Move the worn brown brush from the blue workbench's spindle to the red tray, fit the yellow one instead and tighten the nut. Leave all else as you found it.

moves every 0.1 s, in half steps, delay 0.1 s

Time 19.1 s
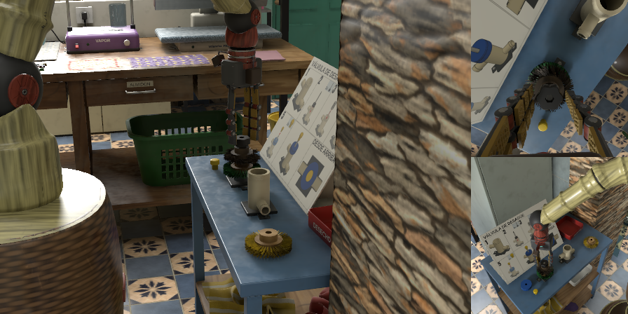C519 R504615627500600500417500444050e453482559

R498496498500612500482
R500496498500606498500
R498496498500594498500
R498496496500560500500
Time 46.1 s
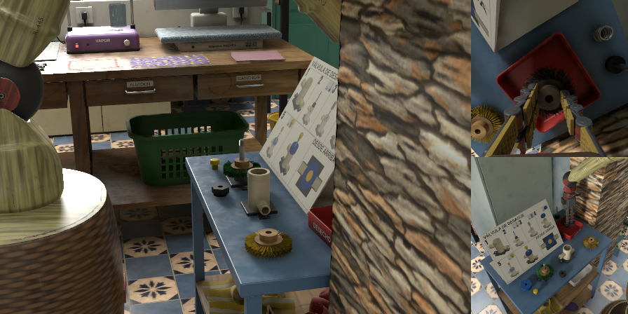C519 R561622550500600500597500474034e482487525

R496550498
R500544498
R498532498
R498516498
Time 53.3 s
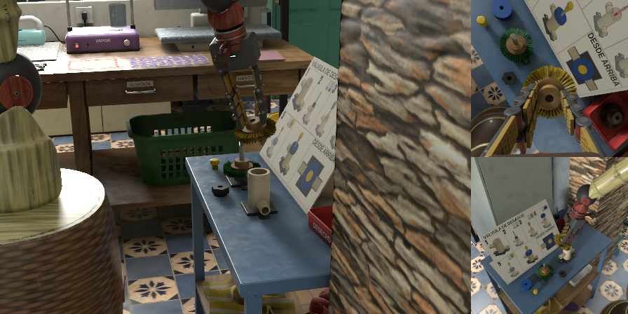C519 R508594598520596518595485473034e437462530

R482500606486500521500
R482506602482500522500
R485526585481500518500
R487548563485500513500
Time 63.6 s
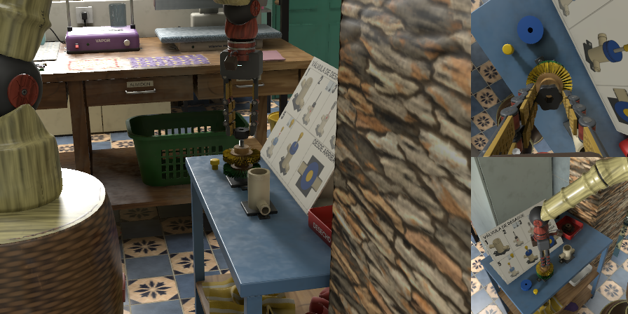C519 R504610626500600500597500474040e451480558

R498498498
R498500498
R498504498
R498506498
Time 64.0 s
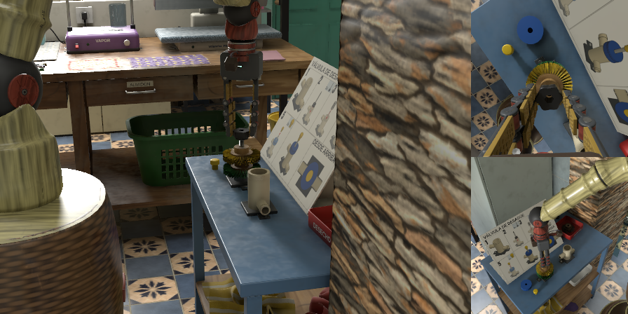C519 R504611627500600500597500474040e452481558

R498508498
R498508498
R498508496
R498508496
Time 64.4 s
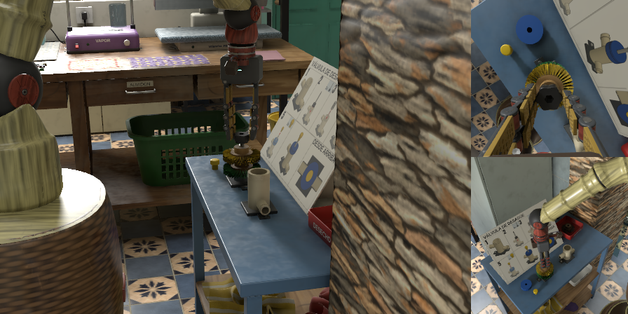C519 R504613627500600500597500474040e452482559

hold
R498500498
hold
hold
R498500498500518498500
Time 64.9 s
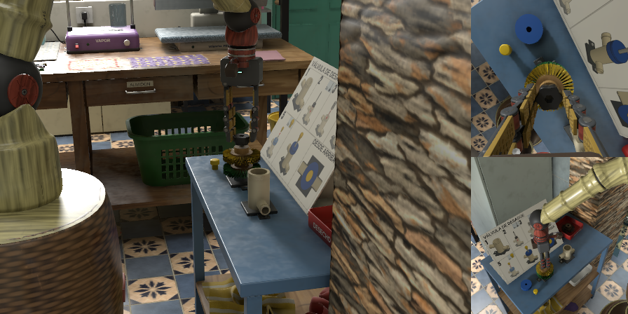C519 R504614626500600500597500474040e452482559

R498500498500542498500
R498500498500574498500
R498500498500600498500
R498500498500612498500
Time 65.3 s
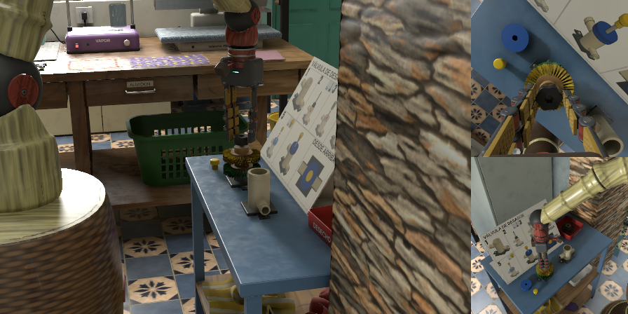C519 R504614626499600500573500432040e453482559

R498500498500614498500
R498500498498614498500
R498500498498614498500
R498500498498614498500
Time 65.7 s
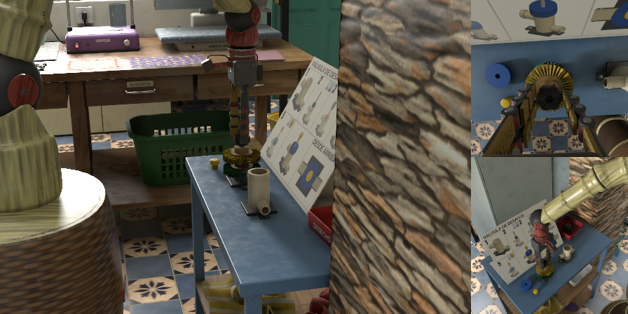C519 R504614626499600501499501400040e452482559

R498500498498614498500
R498500498498614500500
R500500498498616500500
R500500498498616500500
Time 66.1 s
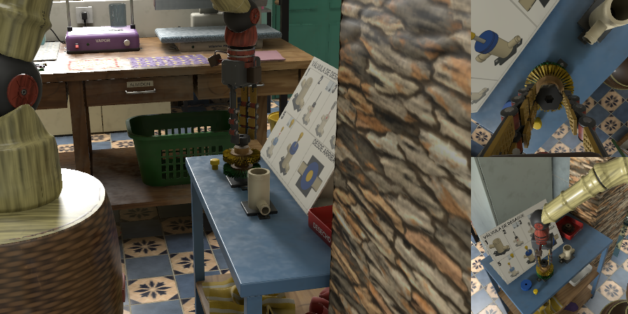C519 R504614626500600501425500434040e452482559

R500500498498614500500
R500500498498614500500
R500498498500610500500
R500498498500588500500
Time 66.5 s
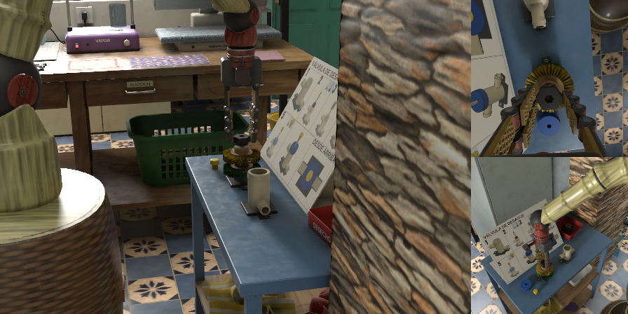C519 R504614627500600500400500509040e452482559

R500498498500560500510
R500498498500532500500
hold
hold
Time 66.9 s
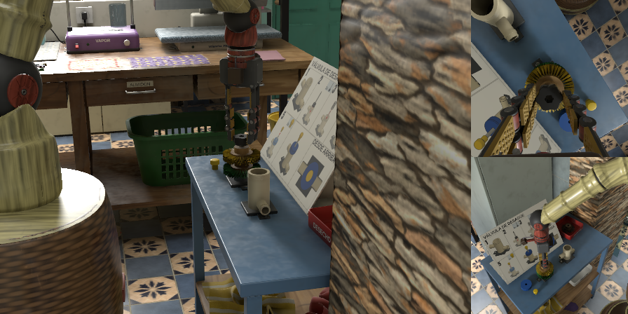C519 R504615627500600500407500537045e453482559

hold
hold
hold
hold
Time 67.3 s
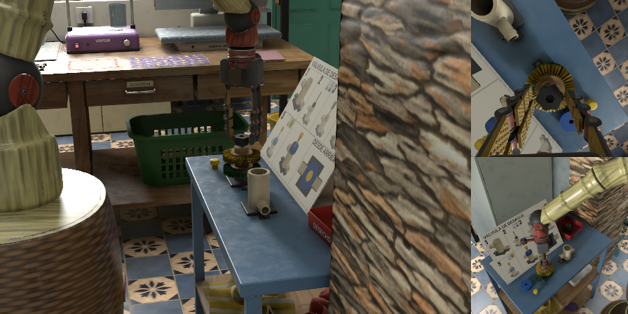C519 R504614627500600500407500537050e452482559

hold
R498498498500460500500
R498496498500418500500
R498496496500396500500
R498496496500390502500
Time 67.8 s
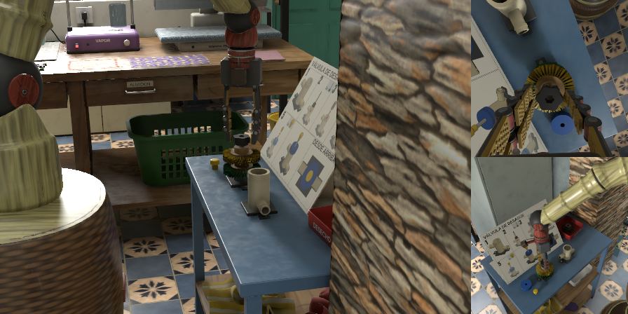C519 R504615627500600500400500499050e452482559

R498496496500388502500
R500496498502388500500
R500496498502386500500
R498496498500386500500
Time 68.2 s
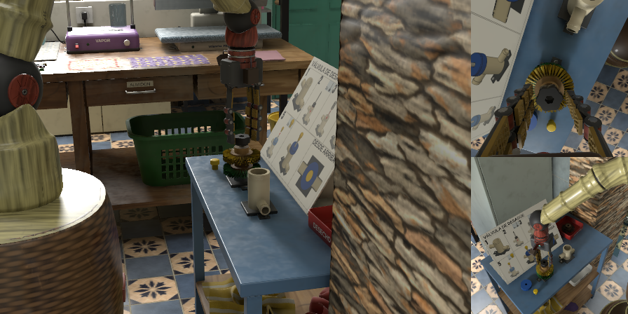C519 R504615627500600500433500426050e452482559

R498496498500388500500
R498496498500388502500
R498496496500386502500
R500496496500386500500
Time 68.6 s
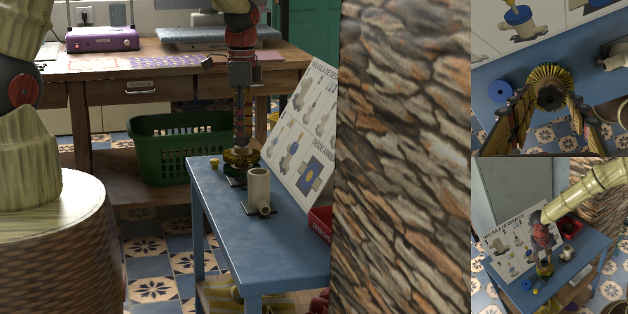C519 R504615627500600500509500400050e453482559

R500496498500388500500
R498496498500388500500
R498496498500386500500
R498496498502386500500
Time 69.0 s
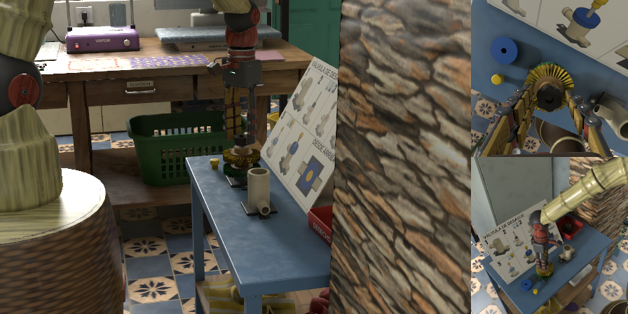C519 R504615627500600499580500440050e452482559

R498496498502388502500
R498496496500388502500
R500496496500386500500
R498496498500386500500
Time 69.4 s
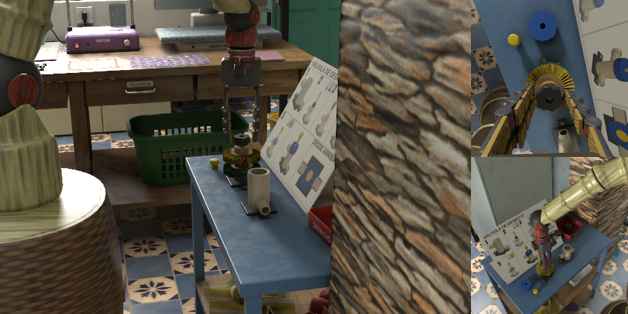C519 R504615626500600500598500519050e453482559

R498496498500388500500
R498496498502388500500
R498496498502386500500
R498496498500386500500
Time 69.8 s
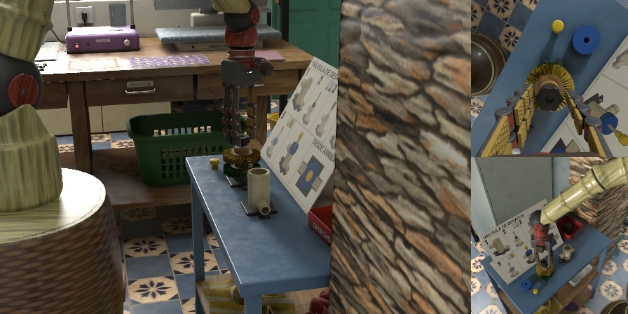C519 R504615627500600500552500585050e452482559

R498496498500388500500
R498496498500388502482
R500496496500392502500
R500496496502406500500
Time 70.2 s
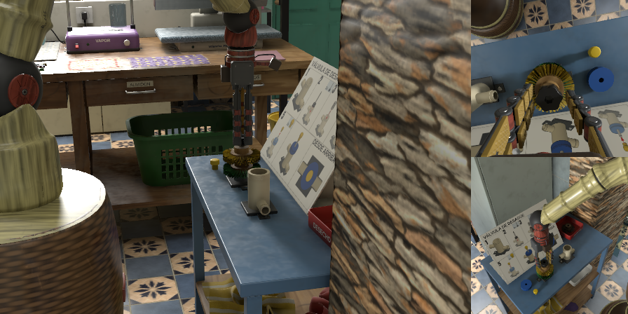C519 R504615627500600500472500596050e453482559

R498496498502442500500
R498496498500478500500
hold
R498496496500500500490
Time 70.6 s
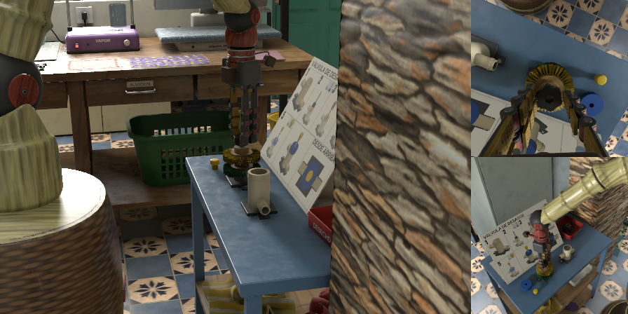C519 R504615627500600500440500580040e453482559

R498496496500500500490
R498496496500508500490
R498496496500542498500
R498496496500578498500
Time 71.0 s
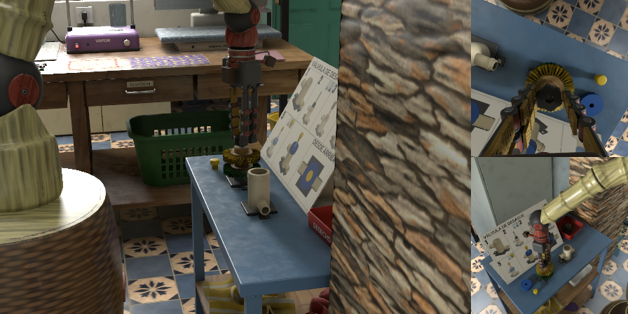C519 R504615627500600500445500583040e452482559

R498496496500600500500
R498496498500610500500
R498496498500612498500
R498496498500614500500
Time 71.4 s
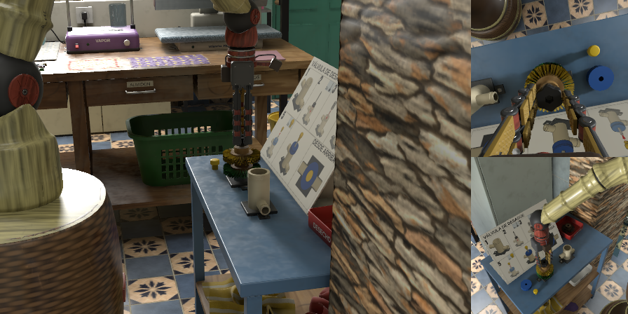C519 R504615627500600500516500599040e452482559

R498496498500614500500
R498496498498614500500
R498496498500612500500
R498496498500612500500
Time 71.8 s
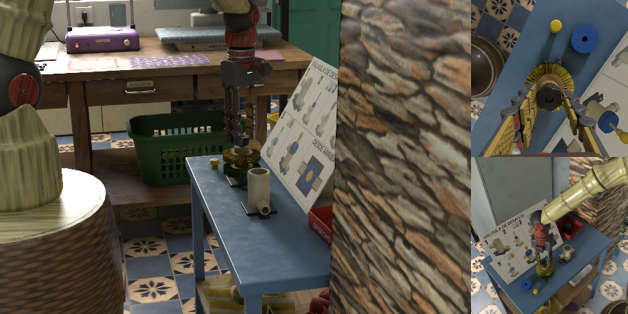C519 R504615627500600500584500555040e452482559

R498496498500614500500
R498496498500614500500
R498496498500614500500
R498496498500614500500
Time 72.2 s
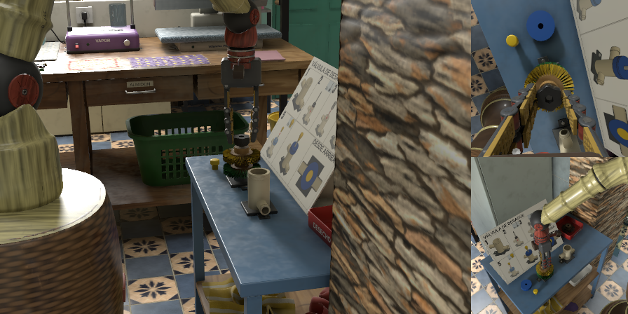C519 R504615626500600500597500475040e452482559

R498496498500612500500
R498496498500612500500
R498496498498614500500
R498496498498614500500
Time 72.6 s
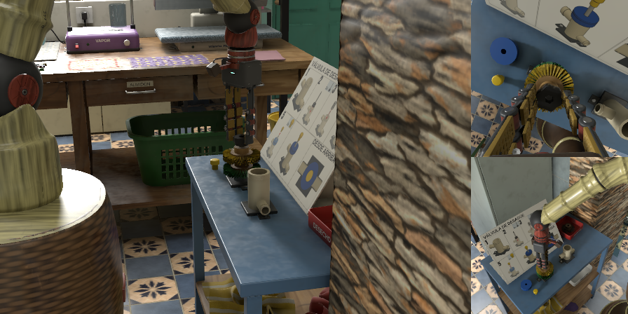C519 R504615626500600500547500412040e453482559

R498496498500614498500
R498496498500614498500
R500496498498612498500
R500496498498612500500
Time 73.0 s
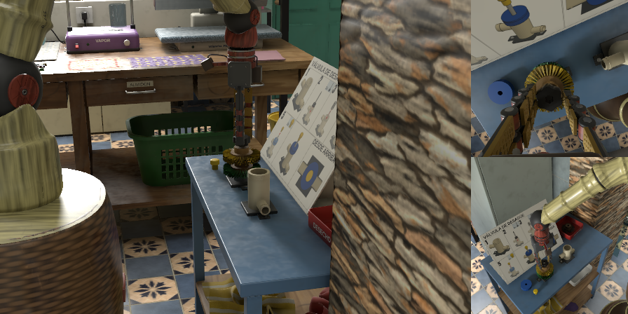C519 R504615626500600500466500406040e453482559

R500496498498614500500
R500496498498614500500
R500496498498614500500
R500496498498612500500
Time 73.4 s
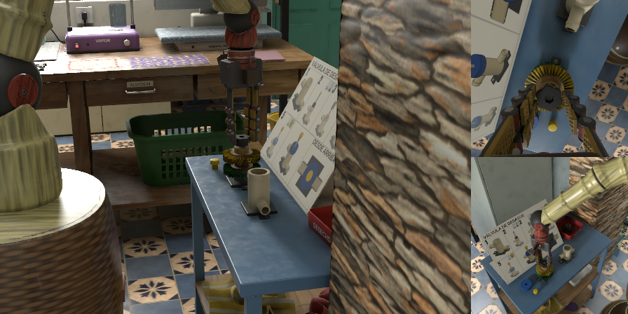C519 R504615627500600501408500462040e453482559

R500496498498606500500
R500496498500596500510
R500496498500560500500
R500496498500522500500
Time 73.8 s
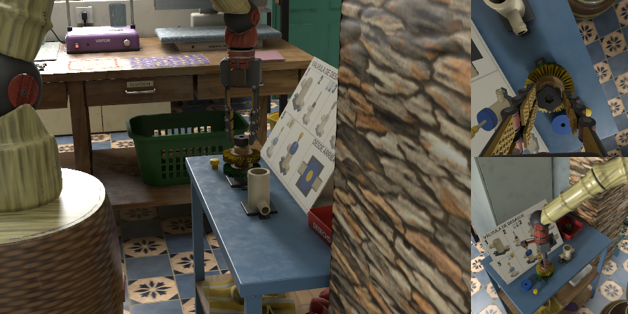C519 R504615627500600500406500533040e453482559

hold
hold
hold
hold
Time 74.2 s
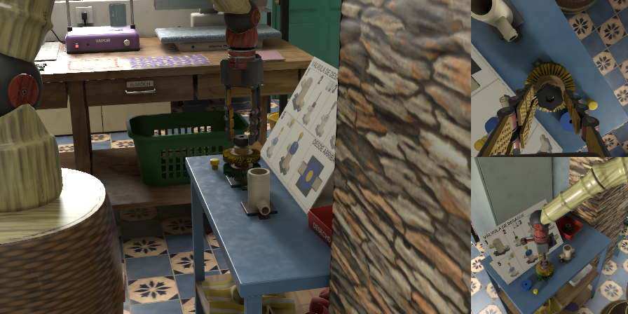C519 R504615627500600500407500537050e453482559

R496496496
hold
hold
hold
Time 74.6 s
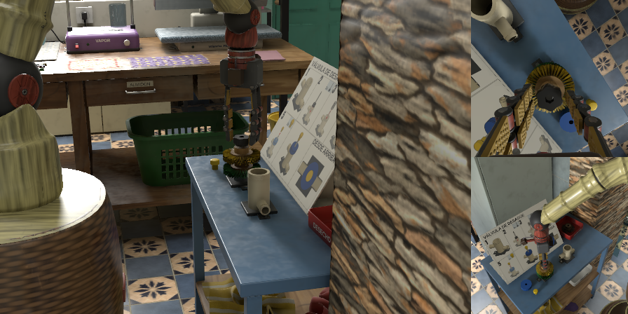C519 R504615627500600500407500537050e453482559

R500496498500460500500
R498496498500418500500
R498496498500396500500
R498496496500390500500
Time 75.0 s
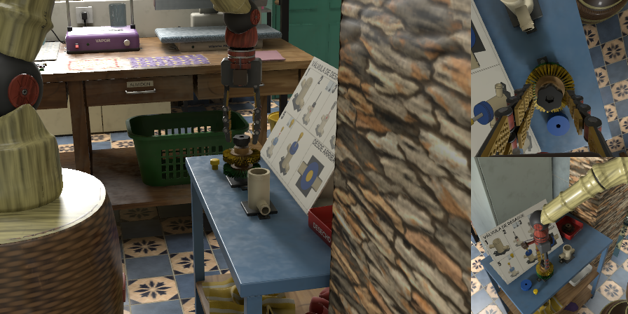C519 R504615627500600500401500489050e453482560

R498496496500388502500
R498496496500388502500
R500496498502388500500
R500496498502386500500
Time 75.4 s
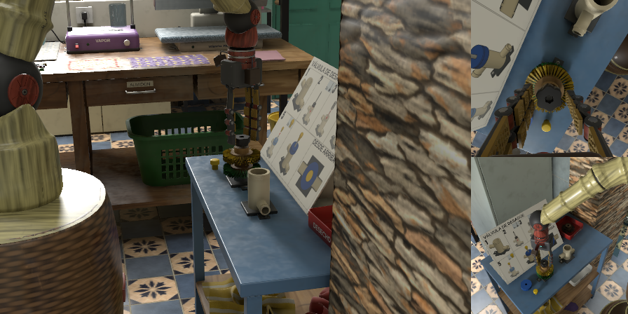C519 R504615627500600500441500420050e453482559

R498496498500386500500
R498496498500388500500
R498498498500388500500
R498496496500386502500
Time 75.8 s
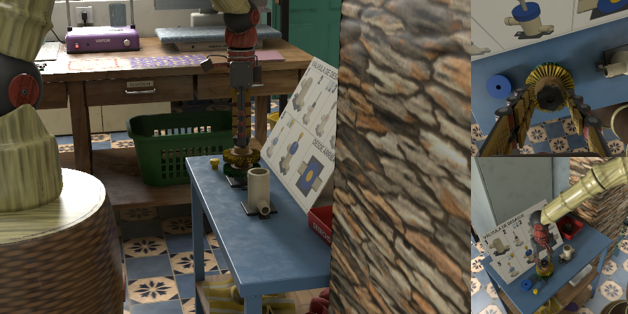C519 R504615627500600500519500402050e453482560

R498496496500386502500
R500496498500388500500
R500498498500388500500
R498496498500386500500
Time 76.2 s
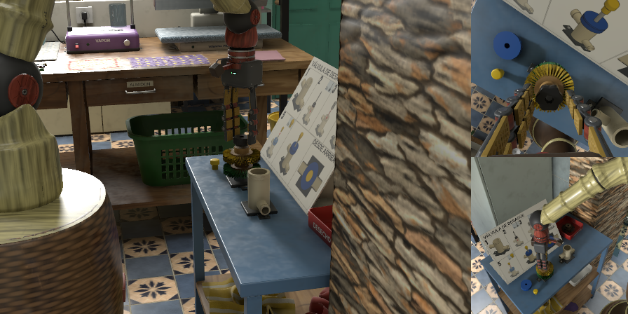C519 R504615627500600499586500448050e453482560

R498496498502386500500
R498496498502388500500
R498496496500388500500
R498496496500386500500
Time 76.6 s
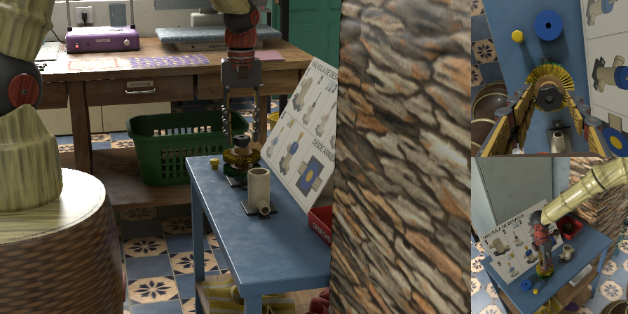C519 R504615627500600500596500529050e453482560

R498496498500386500500
R500496498500388500500
R500496498500388500500
R498496498500388502500
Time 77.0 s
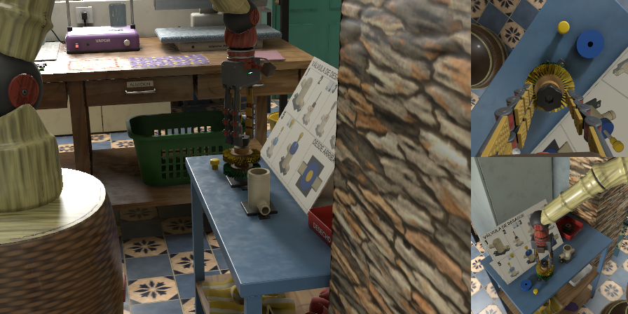C519 R504615627500600500543500590050e453482560

R498496498500386502500
R498496498502388500482
R498496496502392500500
R498496496500404500500
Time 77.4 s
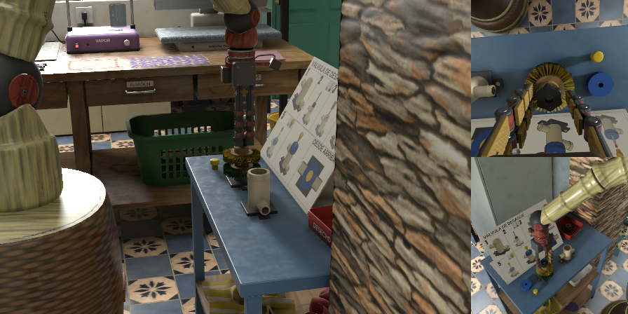C519 R504615627500600500464500593050e453482559

R498496498500442500500
hold
R498496498500496500500
R498496496500500500487
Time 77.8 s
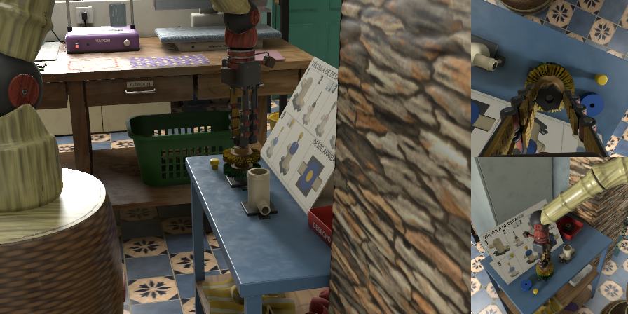C519 R504615627500600500441500581040e453482560

hold
hold
hold
R498496498500506500500
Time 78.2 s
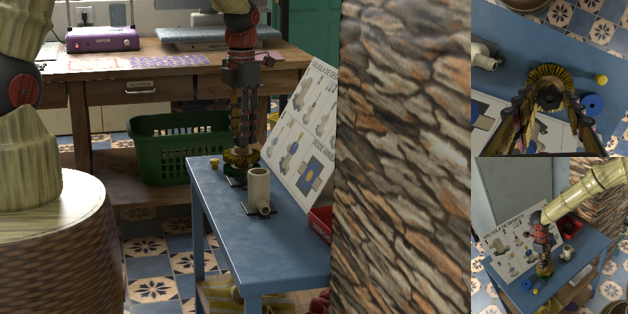C519 R504615627500600500441500581040e453482559

R498496498500540500500
R498496498500578500500
R498496498500602500500
R498496498500610500500
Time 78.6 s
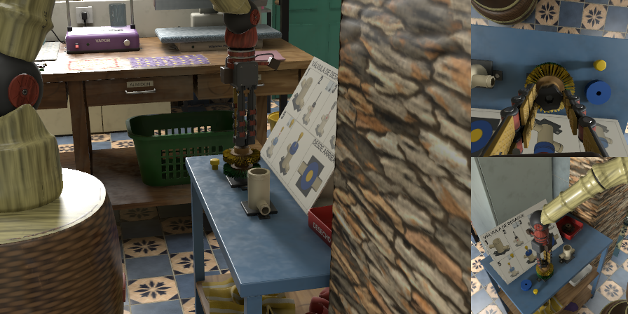C519 R504615627500600500485500599040e453482560

R498496498500612498500
R498496498500612498500
R498496498500614500500
R498496498500614500500
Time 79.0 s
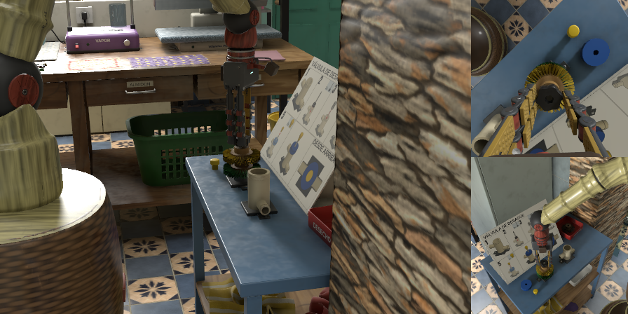C519 R504615627500600500563500578040e453482559

R498496498500614500500
R498496498500612500500
R498496498500612500500
R498496498500614500500
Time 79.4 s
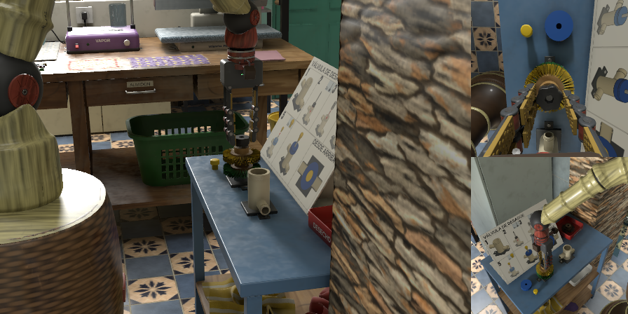C519 R504615626500600500600500506040e453482560

R498496498498614500500
R498496498498614500500
R498496498500614500500
R498496498500614498500
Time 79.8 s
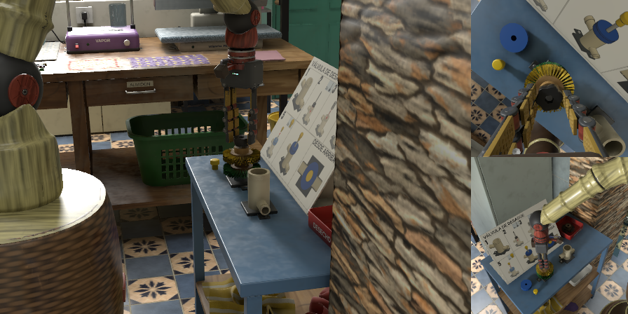C519 R504615626500600500571500430040e453482560

R498496498500612498500
R498496498500612498500
R498496498500614498500
R498496498498614498500
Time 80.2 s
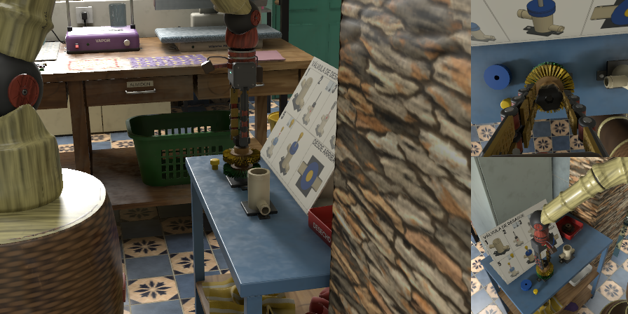C519 R504615626499600500496500400040e453482560

R498496498498612498500
R498496498498612498500
R500496498498614500500
R500496498498614500500
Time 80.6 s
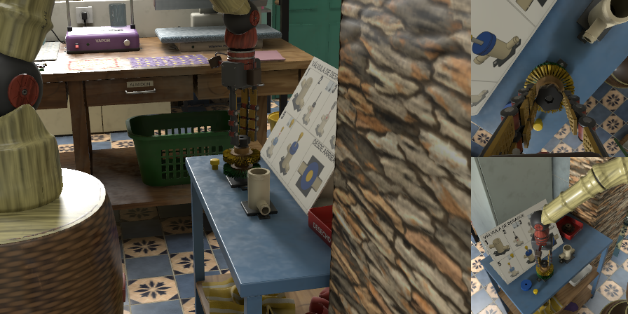C519 R504615626500600501424500435040e453482559

R500496498498614500500
R500496498498612500500
R498496498500608500500
R498496498500596500510
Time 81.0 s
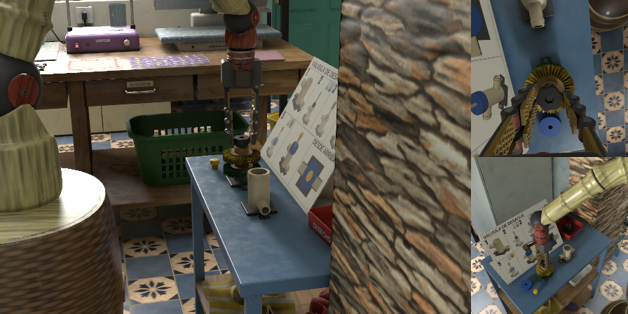C519 R504615627500600500401500511040e453482560

R500496498500560500500
hold
hold
hold
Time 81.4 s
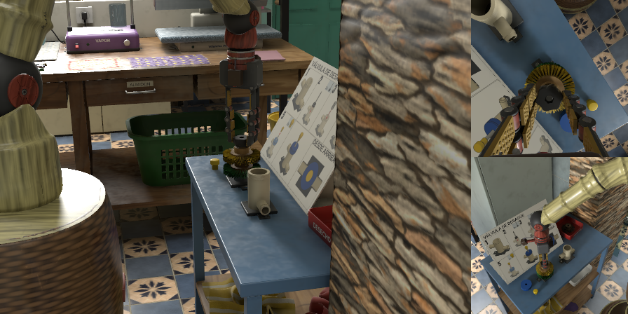C519 R504615627500600500407500537044e453482560

R498496496
Re502518504
hold
R498496498500500500500
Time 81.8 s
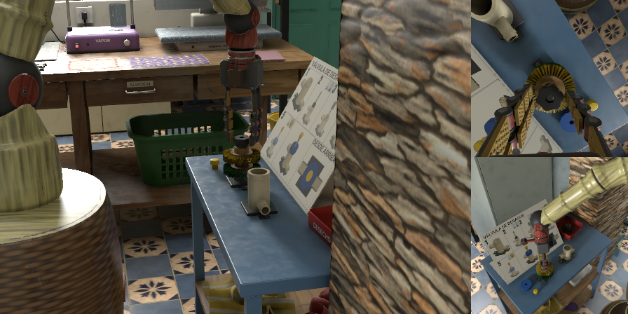C519 R504615627500600500407500537050e453482559

hold
hold
R498496496500460500500
R498496496500418500500
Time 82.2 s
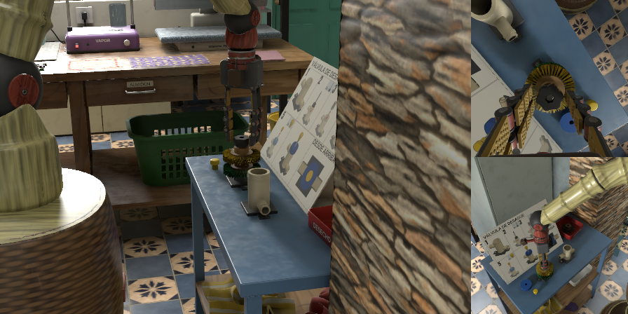C519 R504615627500600500404500527050e453483559

R498496498500396500500
R498496498500390502500
R498496498500388502500
R500496498502388500500
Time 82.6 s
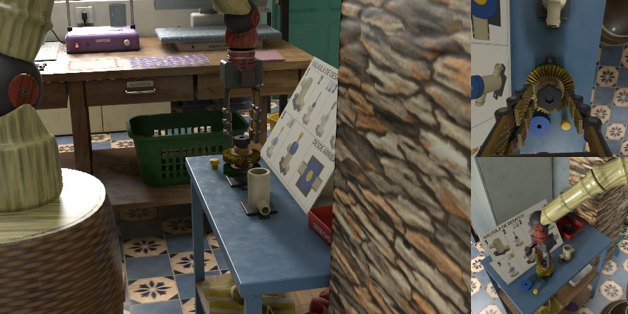C519 R504615627499600500413499450050e453483560

R498496498502386500500
R498496496500386500500
R498496496500388500500
R498496498500388502500
